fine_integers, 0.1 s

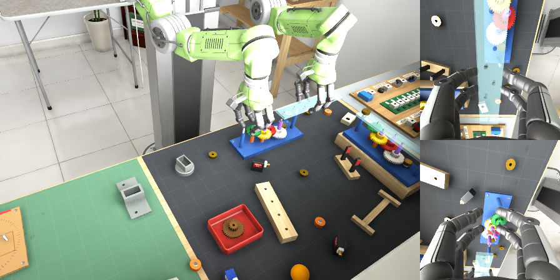R 447 -46 124, -2 13 -99, -99 -17 0, 21, tips 19 -19 146, 18 19 147, -18 19 146, -18 -19 146. L 445 174 131, 0 1 -100, -100 0 0, 38, tips 19 26 146, 18 -27 146, -18 -27 146, -18 27 145. Base. Camera 953 -506 688, -61 39 -69, 49 87 6
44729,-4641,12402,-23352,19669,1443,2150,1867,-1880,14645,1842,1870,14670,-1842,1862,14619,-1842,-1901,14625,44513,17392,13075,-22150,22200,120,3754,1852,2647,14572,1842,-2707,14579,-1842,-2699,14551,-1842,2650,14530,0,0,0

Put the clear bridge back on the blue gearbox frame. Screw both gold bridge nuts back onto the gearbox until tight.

45199,-9670,12240,-24369,18775,1249,2159,1868,-1847,14641,1842,1860,14675,-1842,1893,14629,-1842,-1931,14614,43600,12118,12716,-22214,22195,54,2269,1852,358,13685,1842,729,13101,-1842,672,13186,-1842,-844,12934,-1,7,0
